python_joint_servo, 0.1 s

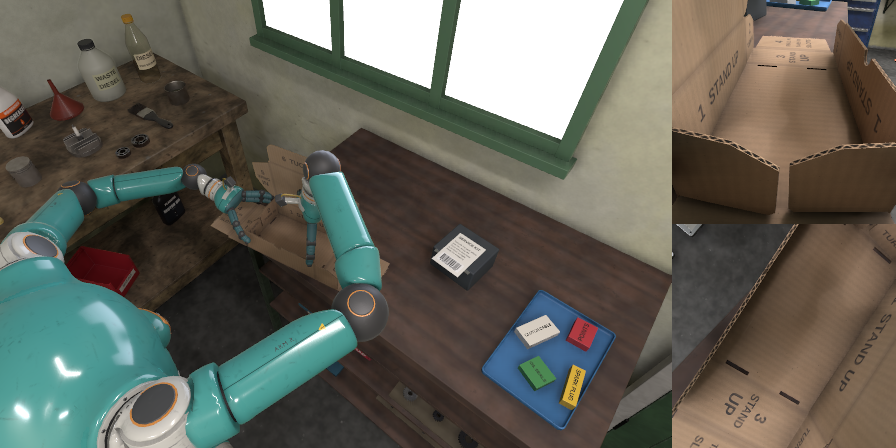R joints 109 49 -62 83 101 -88 12, 558 -43 952, -2 28 -96, 68 71 19, 126, tips 0 -93 133, 12 92 135, -12 94 134. L joints 59 65 -39 92 140 -45 10, 558 129 866, 20 -93 -30, -98 -21 -1, 126, tips 0 80 142, 12 -77 144, -12 -77 145. Torso joints 395. Base. Camera 111 -556 1735, 48 45 -75, 64 -76 -4
right.servo_j([1.907, 0.849, -1.082, 1.447, 1.756, -1.537, 0.215])
right.gripper.move(0.126)
right.move_thumb(0.000, -0.093, 0.133)
right.move_index(0.012, 0.092, 0.135)
right.move_middle(-0.012, 0.094, 0.134)
left.servo_j([1.023, 1.141, -0.680, 1.601, 2.437, -0.793, 0.183])
left.gripper.move(0.126)
left.move_thumb(0.000, 0.080, 0.142)
left.move_index(0.012, -0.077, 0.144)
left.move_middle(-0.012, -0.077, 0.145)
torso.move(0.395)
base.move(0.000, 0.000, 0.000)

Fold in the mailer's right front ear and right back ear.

right.servo_j([1.887, 0.863, -1.047, 1.474, 1.783, -1.474, 0.486])
right.move_thumb(0.000, -0.087, 0.137)
right.move_index(0.012, 0.089, 0.137)
right.move_middle(-0.012, 0.090, 0.137)
left.servo_j([1.016, 1.129, -0.687, 1.591, 2.429, -0.789, 0.173])
left.gripper.move(0.125)
left.move_thumb(0.000, 0.055, 0.151)
left.move_index(0.012, -0.060, 0.150)
left.move_middle(-0.012, -0.056, 0.152)
